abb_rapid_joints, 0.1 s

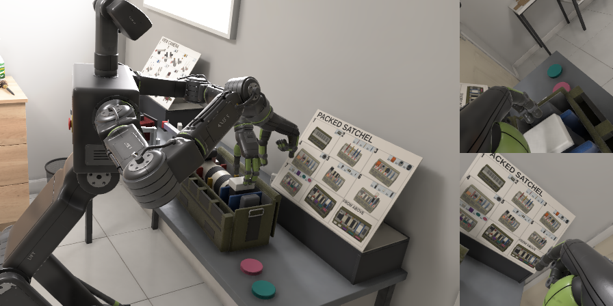R joints 112 87 -80 121 87 -74 27, 421 -350 364, 17 3 -98, 97 17 17, 41, tips 15 8 124, 15 85 126, 6 44 74, -10 41 66, -22 39 59. L joints 84 11 -80 94 84 -62 2, 421 -129 202, -2 0 -100, -18 98 0, 54, tips 15 -13 124, 23 -81 126, 6 -81 125, -10 -40 66, -22 -39 60. Torso joints 428. Base. Camera -72 -1357 814, 31 87 -38, 95 -29 12
T_ROB_R: MoveAbsJ [112.1,86.9,-80.1,121.4,87.2,-74.3,27.0], vmax, fine, tool0;
T_ROB_R: g_MoveTo 41.5;
T_ROB_R: Set_thumb [14.9,8.0,124.5];
T_ROB_R: Set_index [15.1,85.2,125.6];
T_ROB_R: Set_middle [6.3,43.6,74.2];
T_ROB_R: Set_ring [-10.3,40.6,65.5];
T_ROB_R: Set_little [-21.6,39.3,59.1];
T_ROB_L: MoveAbsJ [83.5,11.4,-80.1,93.5,83.7,-61.8,2.1], vmax, fine, tool0;
T_ROB_L: g_MoveTo 53.6;
T_ROB_L: Set_thumb [15.2,-12.5,124.1];
T_ROB_L: Set_index [23.2,-80.9,125.6];
T_ROB_L: Set_middle [5.8,-81.4,125.4];
T_ROB_L: Set_ring [-10.1,-39.9,66.0];
T_ROB_L: Set_little [-21.6,-39.2,59.6];
Set_torso [428.4];
Set_base [0.0,0.0,0.0];

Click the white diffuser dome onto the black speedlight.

T_ROB_R: g_MoveTo 41.7;
T_ROB_R: Set_thumb [14.8,8.1,124.5];
T_ROB_R: Set_index [15.2,85.5,125.6];
T_ROB_R: Set_middle [6.3,43.7,74.3];
T_ROB_R: Set_ring [-10.3,40.6,65.4];
T_ROB_R: Set_little [-21.3,39.3,59.1];
T_ROB_L: MoveAbsJ [82.4,11.5,-80.6,93.4,82.9,-61.2,1.7], vmax, fine, tool0;
T_ROB_L: Set_thumb [15.1,-12.8,124.1];
T_ROB_L: Set_index [23.3,-81.3,125.5];
T_ROB_L: Set_middle [5.8,-81.2,125.4];
T_ROB_L: Set_ring [-10.1,-40.3,65.4];
T_ROB_L: Set_little [-21.4,-39.0,59.6];
